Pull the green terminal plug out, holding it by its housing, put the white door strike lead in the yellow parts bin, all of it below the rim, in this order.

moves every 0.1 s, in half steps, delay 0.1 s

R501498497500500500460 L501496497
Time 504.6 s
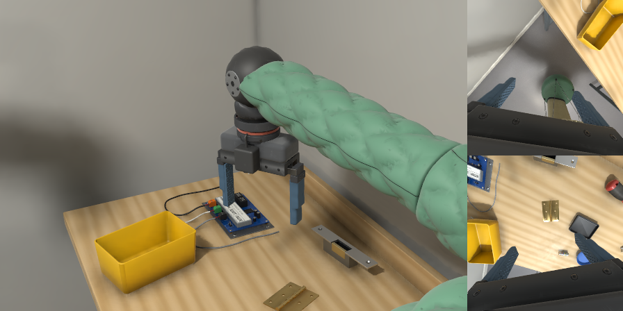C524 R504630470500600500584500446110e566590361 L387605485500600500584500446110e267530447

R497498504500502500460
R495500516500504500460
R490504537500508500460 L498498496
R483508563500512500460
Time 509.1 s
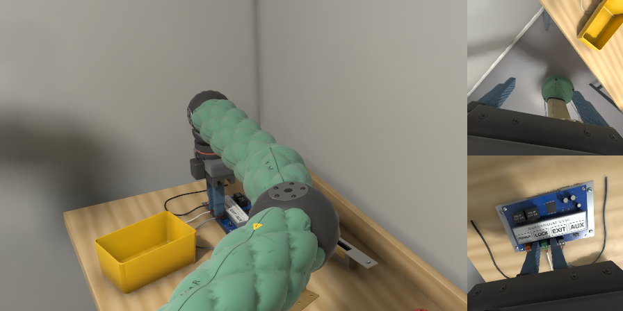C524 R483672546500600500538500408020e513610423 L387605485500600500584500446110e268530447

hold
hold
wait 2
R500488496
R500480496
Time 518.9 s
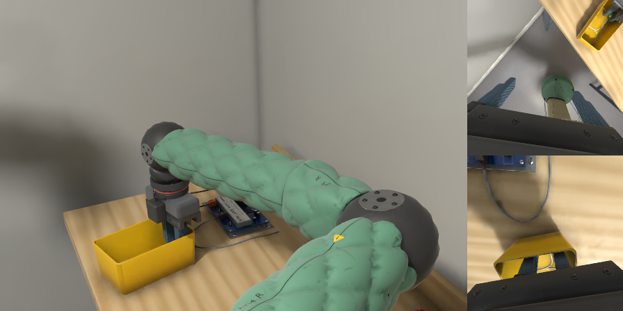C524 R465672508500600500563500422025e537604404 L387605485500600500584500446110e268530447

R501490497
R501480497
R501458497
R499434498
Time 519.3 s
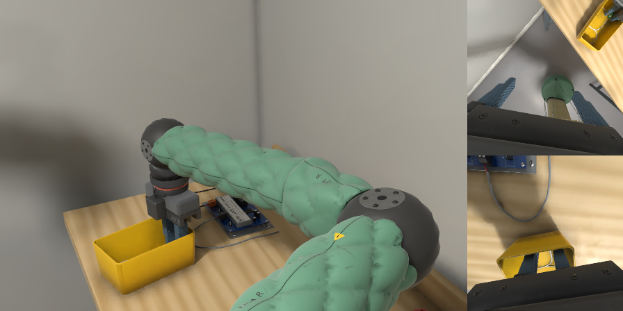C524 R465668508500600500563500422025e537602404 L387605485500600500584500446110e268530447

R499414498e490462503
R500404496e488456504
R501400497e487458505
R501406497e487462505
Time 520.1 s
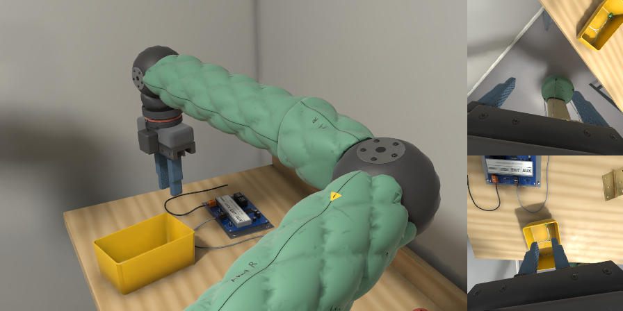C524 R465637508500600500563500422025e535586402 L387605485500600500584500446110e268530447

hold
hold
hold
hold
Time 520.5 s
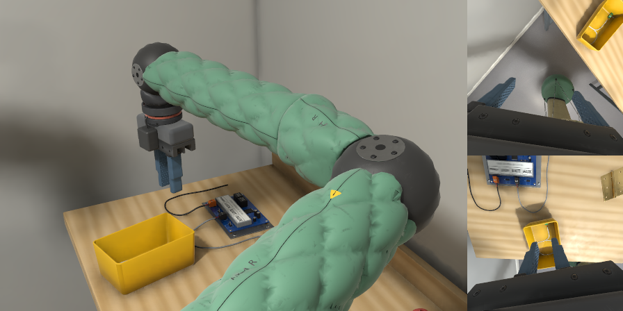C524 R465637508500600500563500422025e535586402 L387605485500600500584500446110e268530447

hold
hold
hold
hold
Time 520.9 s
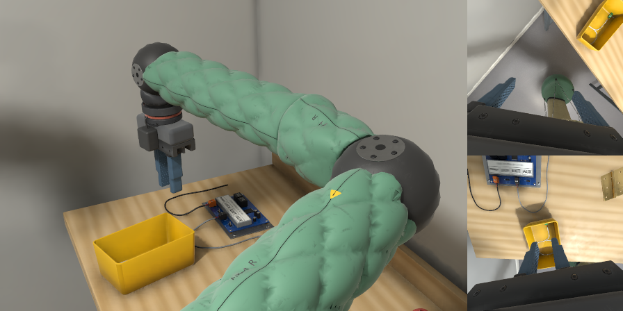C524 R465637508500600500563500422025e535586402 L387605485500600500584500446110e268530447

done
